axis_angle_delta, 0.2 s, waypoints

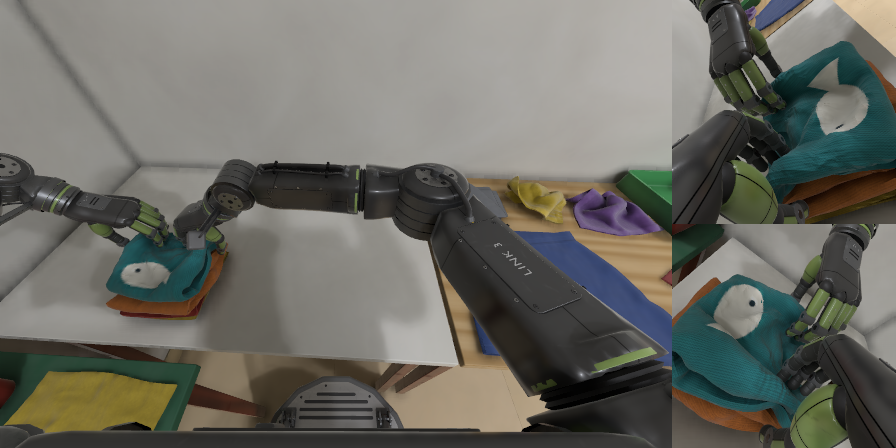R 405 290 876, 2 12 -99, 19 97 12, 46, tips 15 16 124, 21 77 126, 4 77 125, -12 77 122, -28 80 109. L 414 432 875, 2 -12 -99, -12 99 -12, 46, tips 15 -17 124, 21 -77 125, 4 -78 125, -12 -77 122, -27 -80 109. Base. Camera 100 4 1297, 66 0 -75, 0 -100 0

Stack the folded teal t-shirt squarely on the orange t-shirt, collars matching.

right position: 0.0 -0.3 0.0; rotation: -0.98 0.21 0.00 2.6; gripper: 4.6; thumb: 0.0 -0.1 0.0; index: 0.0 0.0 0.0; middle: 0.0 0.0 0.0; ring: 0.0 0.1 0.0; little: 0.0 0.0 0.0
left position: 0.0 0.3 -0.1; rotation: 1.00 0.03 0.00 2.4; gripper: 4.6; thumb: 0.0 0.0 0.0; index: 0.0 0.0 0.0; middle: 0.1 0.0 -0.1; ring: 0.0 0.0 0.1; little: 0.0 0.0 0.0
